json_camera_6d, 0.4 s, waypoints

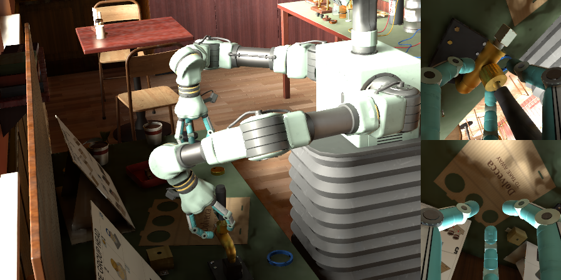R -46 13 1904, 7 92 38, 26 35 -90, 36, tips 0 -26 146, 22 13 147, -22 13 146. L 23 215 1686, 52 70 49, 5 -60 80, 47, tips 0 31 147, 28 -15 147, -27 -16 147. Base. Camera 952, -7 -92 -37
{"right": {"position": [-0.046, 0.013, 1.904], "rotation": [0.964, -0.161, 0.212, 0.256, 0.347, -0.902], "gripper": 0.036, "thumb": [0.000, -0.026, 0.146], "index": [0.022, 0.013, 0.147], "middle": [-0.022, 0.013, 0.146]}, "left": {"position": [0.023, 0.215, 1.686], "rotation": [-0.856, 0.388, 0.342, 0.050, -0.596, 0.801], "gripper": 0.047, "thumb": [0.000, 0.031, 0.147], "index": [0.028, -0.015, 0.147], "middle": [-0.027, -0.016, 0.147]}, "base": [0.000, 0.000, 0.000]}

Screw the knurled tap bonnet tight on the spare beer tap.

{"right": {"position": [-0.046, 0.013, 1.903], "rotation": [0.964, -0.160, 0.212, 0.257, 0.348, -0.902], "gripper": 0.036, "thumb": [0.000, -0.026, 0.146], "index": [0.022, 0.013, 0.147], "middle": [-0.023, 0.013, 0.146]}, "left": {"position": [0.026, 0.216, 1.683], "rotation": [-0.834, 0.549, -0.053, -0.401, -0.539, 0.741], "gripper": 0.047, "thumb": [0.000, 0.031, 0.147], "index": [0.027, -0.015, 0.147], "middle": [-0.026, -0.017, 0.146]}, "base": [0.000, 0.000, 0.000]}
